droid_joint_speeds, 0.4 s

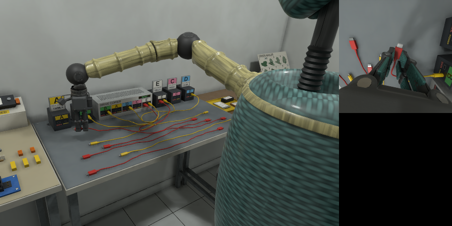R joints 108 35 65 89 -75 -75 9, 835 -160 74, 0 1 -100, 64 -77 0, 16. Torso joints 566. Base. Camera 113 577 598, 36 -84 -41, -91 -42 6

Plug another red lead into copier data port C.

[0.13, 0.33, -0.13, 0.22, -0.04, 0.02, 0.57, 1.00, 0.001, 0.000, 0.000, 0.000]
